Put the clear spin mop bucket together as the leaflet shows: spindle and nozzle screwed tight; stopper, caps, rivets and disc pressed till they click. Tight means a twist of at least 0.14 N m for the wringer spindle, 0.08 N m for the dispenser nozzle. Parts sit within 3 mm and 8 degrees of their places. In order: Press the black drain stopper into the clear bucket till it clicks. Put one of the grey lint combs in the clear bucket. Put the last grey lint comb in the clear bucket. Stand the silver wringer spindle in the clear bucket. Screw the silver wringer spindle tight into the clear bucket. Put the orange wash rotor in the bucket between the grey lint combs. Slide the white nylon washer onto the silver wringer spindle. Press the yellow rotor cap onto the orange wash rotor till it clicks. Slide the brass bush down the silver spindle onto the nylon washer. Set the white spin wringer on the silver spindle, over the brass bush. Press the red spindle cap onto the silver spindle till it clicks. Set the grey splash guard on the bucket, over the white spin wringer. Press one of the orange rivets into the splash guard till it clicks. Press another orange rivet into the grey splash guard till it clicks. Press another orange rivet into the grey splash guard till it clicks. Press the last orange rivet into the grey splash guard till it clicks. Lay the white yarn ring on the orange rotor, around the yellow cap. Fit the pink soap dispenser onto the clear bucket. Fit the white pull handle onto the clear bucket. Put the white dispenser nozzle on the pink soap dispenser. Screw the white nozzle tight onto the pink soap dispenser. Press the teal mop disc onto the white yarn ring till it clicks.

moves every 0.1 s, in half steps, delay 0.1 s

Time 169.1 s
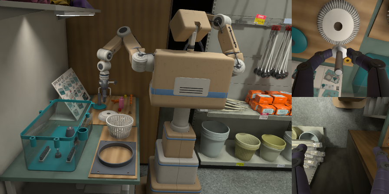C522 R597560644500600500400500495126t500426646i500574647e621504589 L442639579499600500533500405021t500518645i500480646e473535608

L430444443500480500500
L429454439500478500500
L427460438500478500500
L424464432500478500500
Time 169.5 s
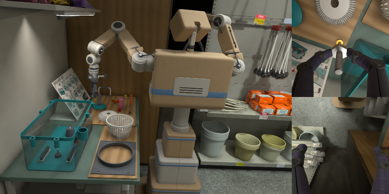C522 R597560644500600500400500495126t500426646i500574647e621504589 L427628567500600500547500412021t500518645i500480646e463527597

L429468426500478500500
L434472423500478503500
L444476417500478503500
L453478409500478503500
